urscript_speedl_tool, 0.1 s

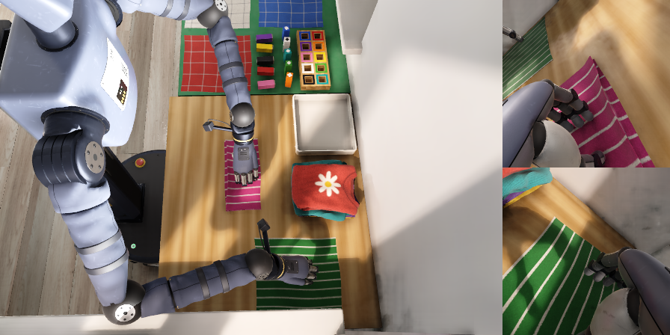R 126 1170 159, 0 100 0, 100 0 3, 84, tips 15 -2 125, 21 96 126, 4 96 125, -13 97 122, -28 96 107. L -26 1210 468, 1 100 0, -6 0 100, 38, tips 15 -20 124, 21 -73 125, 4 -73 125, -12 -74 122, -28 -76 109. Base. Camera 1985, 1 93 37, 100 -1 0

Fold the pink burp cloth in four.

speedl(in_tool([0.000, 0.000, 0.000, 0.00, 0.00, 0.00]), a=5) # right
rq_move(34) # right
set_thumb([0.000, 0.000, 0.000]) # right
set_index([0.000, 0.000, 0.000]) # right
set_middle([0.000, 0.000, 0.000]) # right
set_ring([0.000, 0.000, 0.000]) # right
set_little([0.000, 0.000, 0.000]) # right
speedl(in_tool([0.000, 0.000, 0.000, 0.00, 0.00, 0.00]), a=5) # left
rq_move(170) # left
set_thumb([-0.001, -0.050, 0.000]) # left
set_index([0.000, 0.044, -0.001]) # left
set_middle([0.000, 0.043, -0.002]) # left
set_ring([0.000, 0.051, 0.000]) # left
set_little([0.010, 0.062, 0.000]) # left
set_base([0.000, 0.000, 0.00])
